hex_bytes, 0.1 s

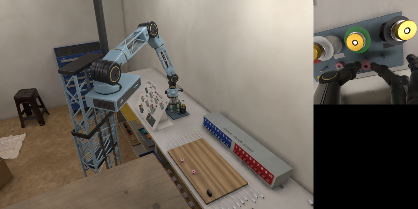R 114 1079 1710, 0 100 0, 18 0 -98, 19, tips 0 -22 176, 30 106 171, 0 20 178, -30 106 171. Base. Camera 1156, -1 53 85, 100 2 0

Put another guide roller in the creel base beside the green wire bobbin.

7F6800833800800800F86800800800800800800800800800800800800800800800
